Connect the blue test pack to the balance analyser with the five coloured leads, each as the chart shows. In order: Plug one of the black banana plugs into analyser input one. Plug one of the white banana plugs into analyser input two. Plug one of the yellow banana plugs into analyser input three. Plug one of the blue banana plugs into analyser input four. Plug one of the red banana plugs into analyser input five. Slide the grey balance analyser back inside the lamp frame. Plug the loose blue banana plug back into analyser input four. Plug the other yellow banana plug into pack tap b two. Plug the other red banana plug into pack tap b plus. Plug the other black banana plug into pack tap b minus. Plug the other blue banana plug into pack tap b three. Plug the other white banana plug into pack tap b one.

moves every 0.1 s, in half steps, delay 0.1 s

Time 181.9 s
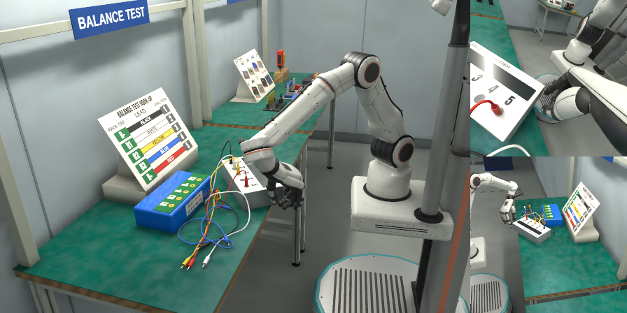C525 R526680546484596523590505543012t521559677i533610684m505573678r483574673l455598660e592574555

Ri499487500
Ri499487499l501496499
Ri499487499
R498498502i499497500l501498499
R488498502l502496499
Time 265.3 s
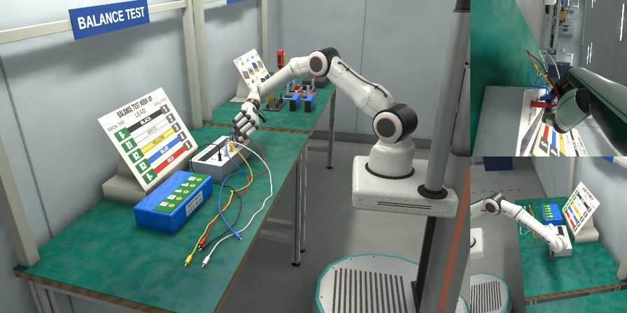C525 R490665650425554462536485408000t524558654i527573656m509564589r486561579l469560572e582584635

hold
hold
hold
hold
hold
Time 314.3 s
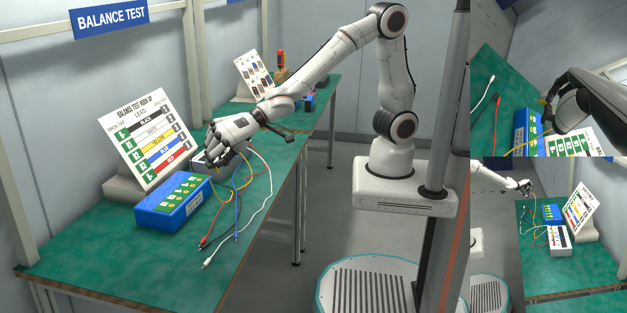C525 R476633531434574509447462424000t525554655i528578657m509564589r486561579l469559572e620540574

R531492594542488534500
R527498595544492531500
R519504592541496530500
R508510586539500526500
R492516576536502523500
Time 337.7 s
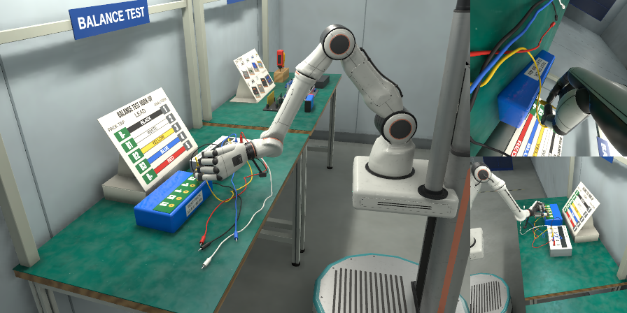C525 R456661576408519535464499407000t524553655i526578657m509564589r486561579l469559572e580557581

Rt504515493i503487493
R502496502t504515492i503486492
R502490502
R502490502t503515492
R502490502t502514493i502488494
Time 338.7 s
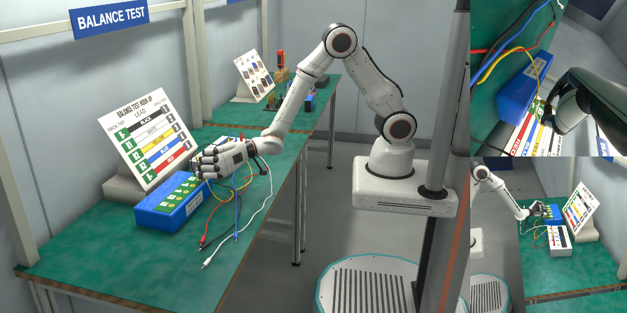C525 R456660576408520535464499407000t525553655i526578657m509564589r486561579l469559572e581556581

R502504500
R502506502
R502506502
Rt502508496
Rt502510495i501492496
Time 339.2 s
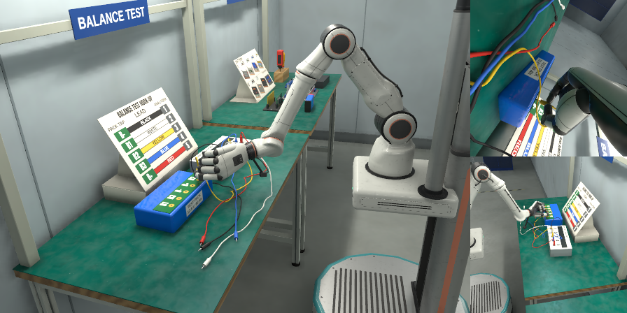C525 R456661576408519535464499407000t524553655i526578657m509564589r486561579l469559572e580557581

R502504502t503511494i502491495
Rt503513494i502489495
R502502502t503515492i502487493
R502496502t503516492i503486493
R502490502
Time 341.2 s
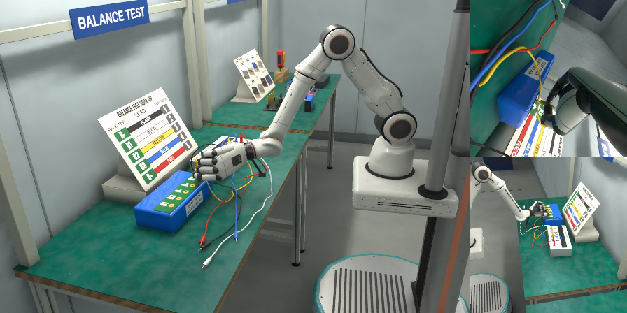C525 R455661576408519535464499407000t524553655i526578657m509564589r486561579l469559572e580557581

R504496501
R502486502i503486492
R504474501t503514493i503488493
R506466501t502509495i502492496
R506462501t501507496i500494497
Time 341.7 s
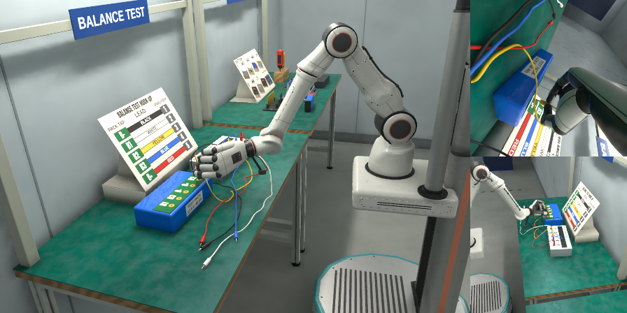C525 R456657576408520535464499407000t525553655i527578657m509564589r486561579l469559572e583554580

R502456500
R502456502
R502464502
R502480502
hold
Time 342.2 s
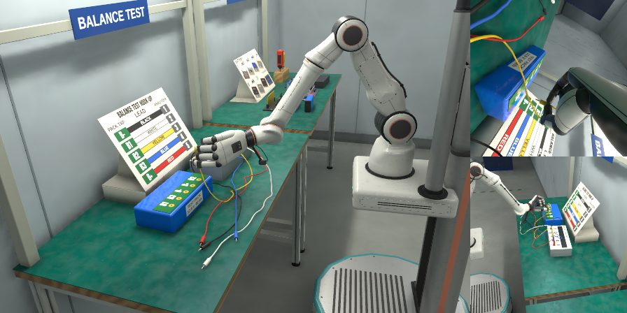C525 R456648576408520535464499407000t525553655i526578657m509564589r486561579l469559572e590550580

hold
hold
hold
R504514499
R506530499
R504540499t501509496
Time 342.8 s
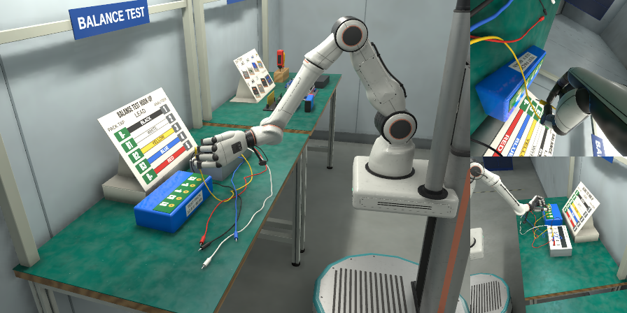C525 R456652576408520535464499407000t525553655i526578657m509564589r486561579l469559572e588552580

R504540499t501508496
R504534501
R504524501
R502510502500498500500
hold
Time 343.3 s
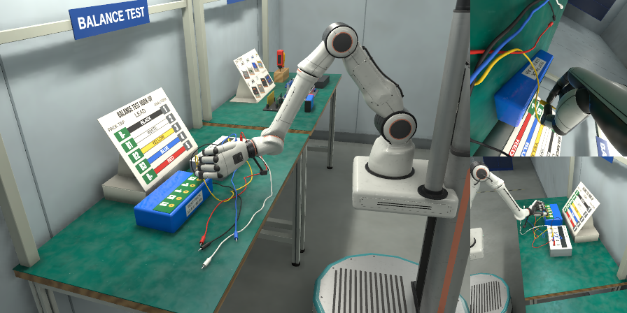C525 R456660575408520534465499406000t525553655i526578657m509564589r486561579l469559572e582556581

hold
hold
hold
R502500500500502500500
hold
R502502500
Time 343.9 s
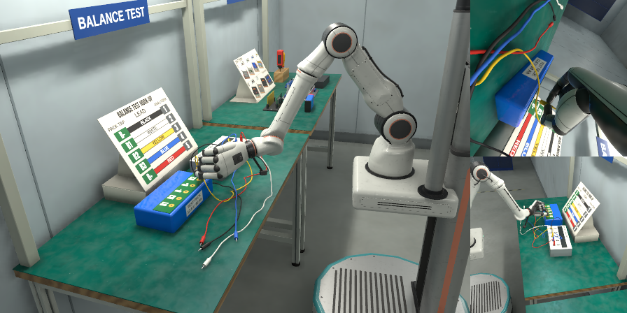C525 R456660575408520535464499407000t525553655i526578657m509564589r486561579l469559572e582556580

R502502502
R502504502
R502506502
R502506502
R502504502t501509496
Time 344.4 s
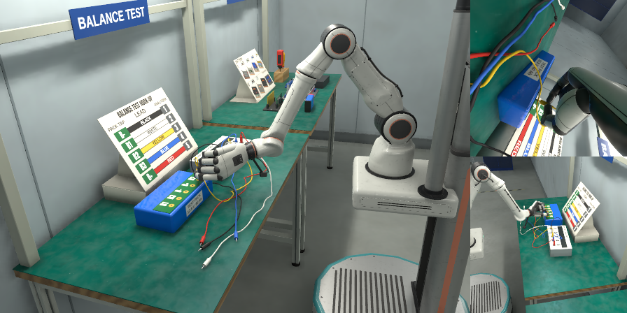C525 R456661575408520535464499407000t524553655i526578657m509564589r486561579l469559572e580556580

R502504502t502510495i502492496
Rt503512495i502490495
R502504502t503513494i502489494
Rt503514493i502487493
Rt504516492i503486492
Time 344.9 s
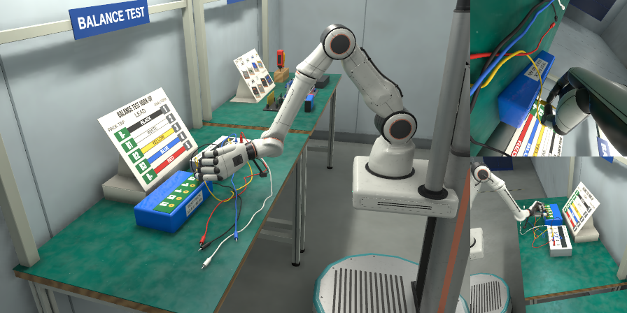C525 R456662575408520535464499407000t524553655i526578657m509564589r486561579l469559572e580557580

R502498502
R502492502
R502490502t503515492
R502490502t502513493i501488493
R506494501t501509495i500492496
R509496503t501507496i500494497
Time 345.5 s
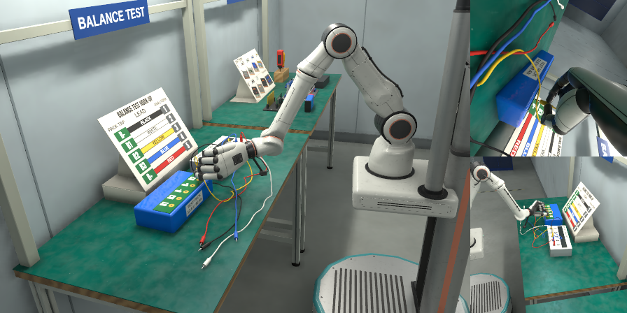C525 R456660576408520535464499407000t525554655i526578657m509564589r486561579l469559572e582556580

R507500503i501494497
R502504502
R502506500
R502504500
R504504501
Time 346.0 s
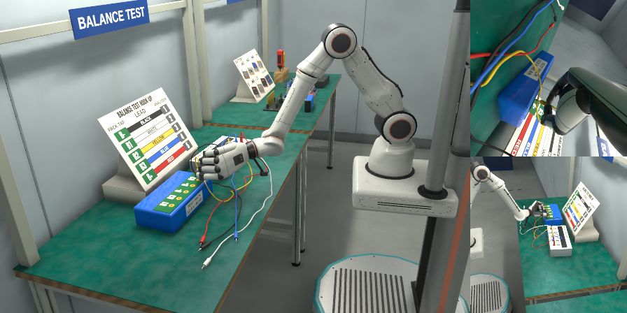C525 R457661576408520535464499407000t525553655i526578657m509564589r486561579l469559572e581556581

R502502502
hold
hold
hold
R502500500
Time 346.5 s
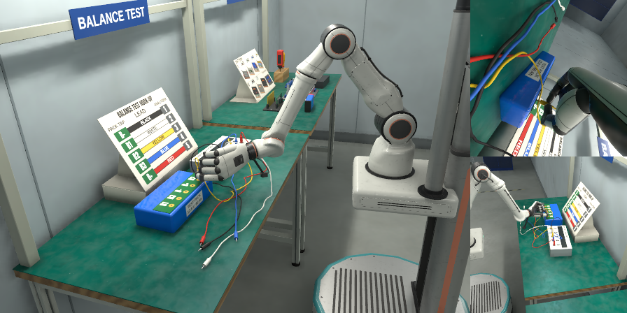C525 R457662576408520535464499407000t525553655i526578657m509564589r486561579l469559572e580556581

R502502500
R500504502
R500504502t502509495i501493496
Rt503511495i502491496
Rt503512494i502490495
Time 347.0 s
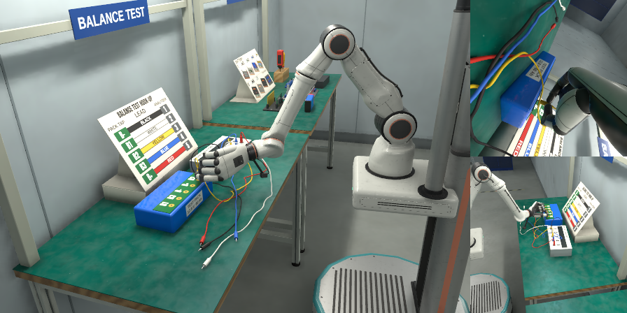C525 R457663576408520535464499407000t524553655i526578657m509564589r486561579l469559572e580557581

Rt503514493i502488494
Rt503515492i502487493
Rt503517491i503485492
R502504502t503518490i503484491
R502508502t504518490
R502510502
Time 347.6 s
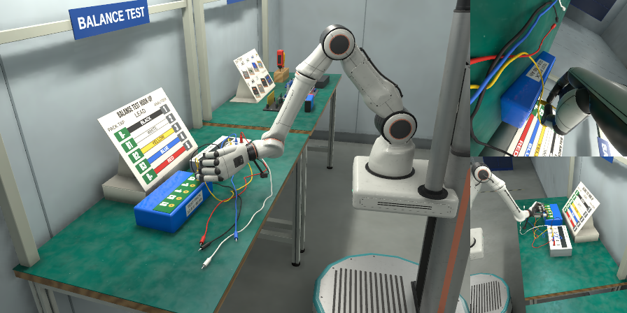C525 R457663576408520535464499407000t524553654i526578657m509564589r486561579l469559572e579557581

R502508502
R503512504
R505516503
R505518505
R505520507
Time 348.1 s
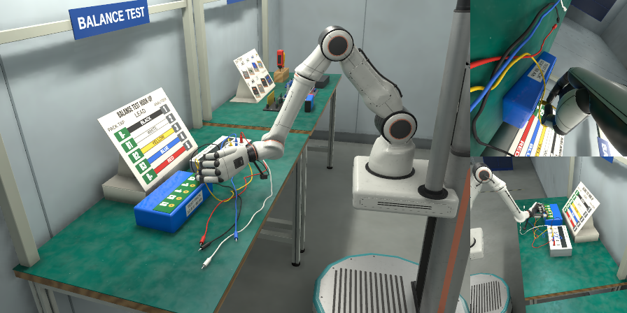C525 R457664576408519535464499407000t523554654i526578657m509564589r486561579l469559572e578558581

R505520503
R504520499t504517491i504483489
R504520499
R504520501
hold
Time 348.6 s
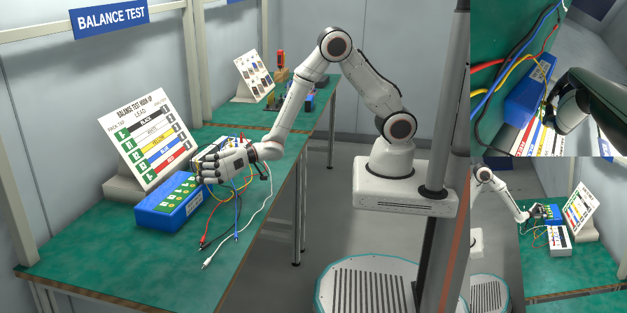C525 R457665576408519535464499407000t521554654i526579657m509564589r486561579l469559572e577559581

R505518503
hold
hold
R505518505
R505518507
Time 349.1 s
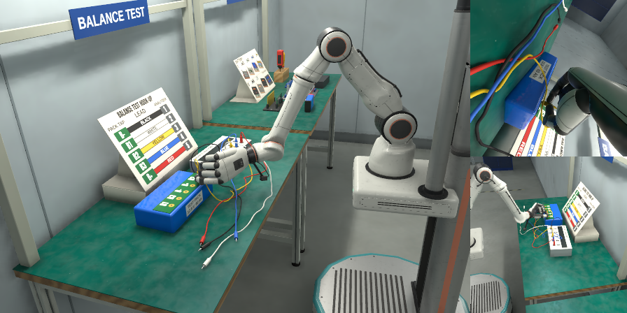C525 R457665576408519535465499407000t520554654i526579657m509564589r486561579l469559572e577559581

R506518509
R506520509
hold
R507514505
R509514505
hold
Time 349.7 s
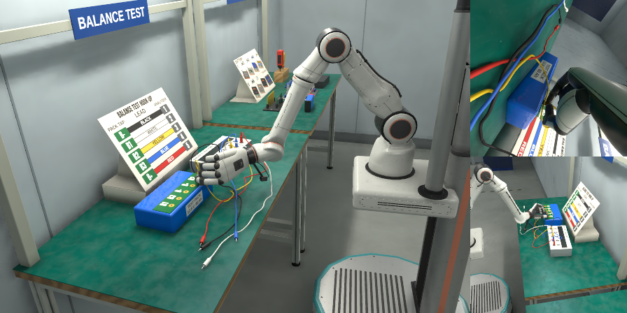C525 R457666576408519535464499407000t521554654i526579657m509564589r486561579l469559572e577559581

R509516505
R507516503
hold
hold
R507510503t503509496i502491495
R506506501t501500500i500499500
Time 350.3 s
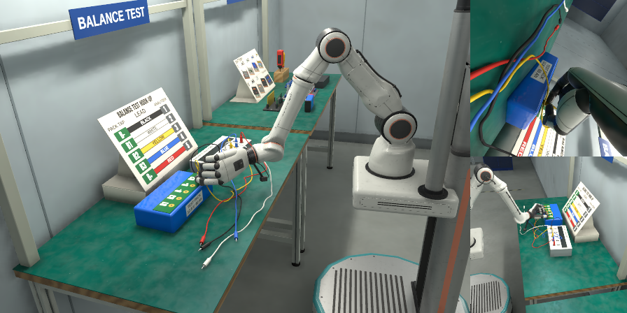C525 R457666576408519535464499407000t521554654i526579657m509564589r486561579l469559572e577559581

R506502501t500499500i500501500
R505500503t500498500i500502500
R503496504t500498499i500502499
R504494501t500497500i500502500
R517490495t501494500i499507499m500499506r500498505l501498505
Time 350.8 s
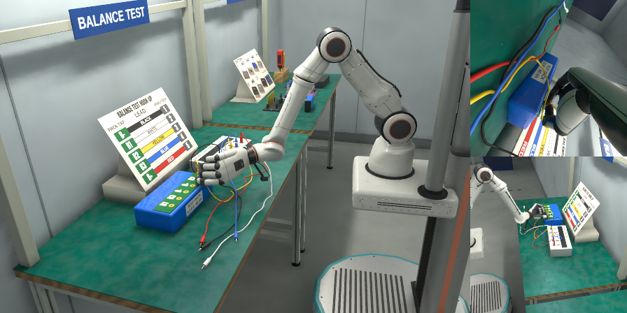C525 R457666576408520535464499407000t521552654i526582657m509564589r486561579l469559572e578559581

R535484488500498500500t502495501i499505500m500499508l500498505
R548474484t503497501m500499508r500497509l501498508
R554464481500498498500t502499500m499500509r500499506l501498506
R550448482493498497500m499499507r500500505l500500504
R540438483485500496500t501500500m500499505r500500503l500500502
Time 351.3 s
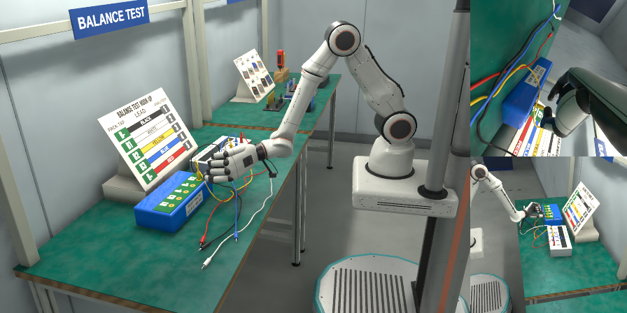C525 R468660572408521533466499406007t524546655i525587657m509562601r486558589l470556581e589551579

R527446479476504490500m500500503r500500503l500500503
R516456475469504485500l501500502
R509466470467504481500m500501502r500499502l501500502
R507474466464504477500l501499501
R505476459462506476500r500499501
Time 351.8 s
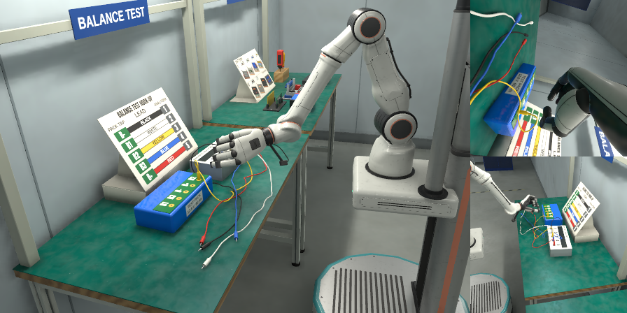C525 R473649565413540528462480410007t524546655i525587657m509562605r486558593l470556584e605544577

R503478455459508472500
R503482453459510470500
R501484453459512470500
R500488451461514470500
R496492450460516468500
